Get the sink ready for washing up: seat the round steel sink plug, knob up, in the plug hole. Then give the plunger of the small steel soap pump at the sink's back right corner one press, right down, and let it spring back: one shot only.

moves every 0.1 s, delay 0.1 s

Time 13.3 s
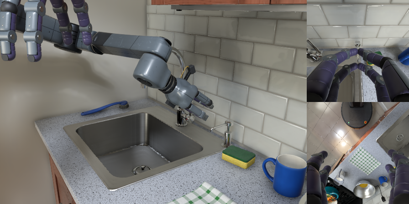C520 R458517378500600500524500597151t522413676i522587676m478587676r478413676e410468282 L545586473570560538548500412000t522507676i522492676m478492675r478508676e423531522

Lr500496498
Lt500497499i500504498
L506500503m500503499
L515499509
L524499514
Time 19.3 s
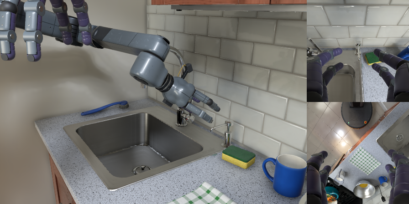C520 R458517378500600500524500597151t522413676i522587676m478587676r478413676e410468282 L543585473570560538548500412080t522549676i522450676m478450676r478550676e425525524

hold
hold
hold
hold
hold
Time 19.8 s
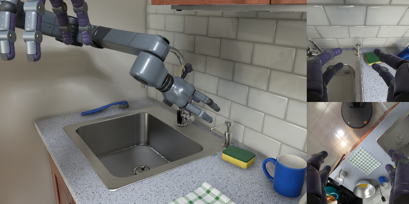C520 R458517378500600500524500597151t522413676i522587676m478587676r478413676e410468282 L543585473570560538548500412080t522549676i522450676m478450676r478550676e425525524

done
